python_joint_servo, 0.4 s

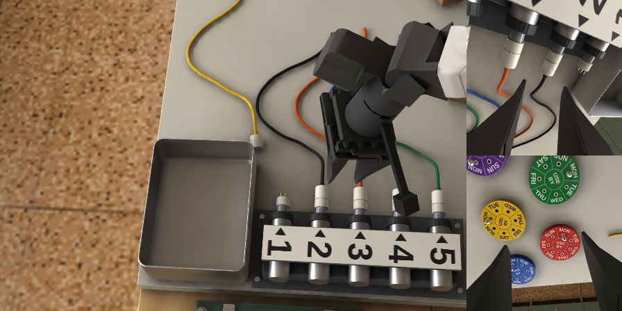R joints 1 27 71 84 91 4, 398 -294 121, -4 -1 -100, 5 100 -2, 75. L joints 23 -8 119 51 98 -63, 351 241 103, 34 0 -94, 94 9 34, 38. Camera 430 673 1087, 7 -43 -90, -100 3 -9
right.servo_j([0.016, 0.473, 1.244, 1.462, 1.583, 0.065])
right.gripper.move(0.075)
left.servo_j([0.409, -0.134, 2.070, 0.885, 1.703, -1.098])
left.gripper.move(0.038)

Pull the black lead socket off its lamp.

left.servo_j([0.458, -0.194, 2.146, 0.808, 1.704, -1.258])
